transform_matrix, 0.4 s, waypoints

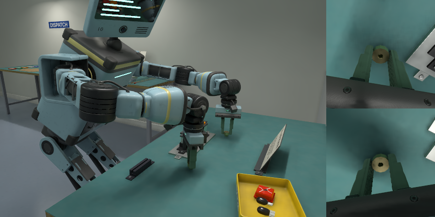R 548 -256 30, -1 -2 -100, -39 92 -1, 25. L 652 80 31, 0 0 -100, -100 -5 0, 25. Base. Camera 668 -997 442, -28 92 -28, 96 29 0
right matrix: -0.921 -0.389 -0.010 0.548 -0.389 0.921 -0.017 -0.256 0.016 -0.012 -1.000 0.030; gripper: 0.025
left matrix: 0.049 -0.999 0.005 0.652 -0.999 -0.049 0.000 0.080 0.000 -0.005 -1.000 0.031; gripper: 0.025
base: 0.000 0.000 0.000

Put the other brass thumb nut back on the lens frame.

right matrix: -0.911 -0.412 -0.007 0.543 -0.412 0.911 -0.016 -0.245 0.013 -0.012 -1.000 0.111; gripper: 0.019
left matrix: 0.040 -0.999 0.008 0.635 -0.999 -0.040 0.000 0.078 0.001 -0.008 -1.000 0.116; gripper: 0.019
